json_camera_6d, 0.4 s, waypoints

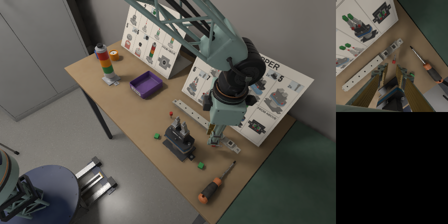R 165 88 701, 0 59 81, -8 80 -59, 32. Base. Camera 687, -1 -60 -80
{"arm": {"position": [0.165, 0.088, 0.701], "rotation": [0.997, 0.066, -0.050, -0.083, 0.804, -0.589], "gripper": 0.032}, "base": [0.000, 0.000, 0.000]}

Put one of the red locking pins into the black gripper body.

{"arm": {"position": [0.169, 0.118, 0.732], "rotation": [0.992, 0.095, -0.088, -0.129, 0.799, -0.587], "gripper": 0.032}, "base": [0.000, 0.000, 0.000]}
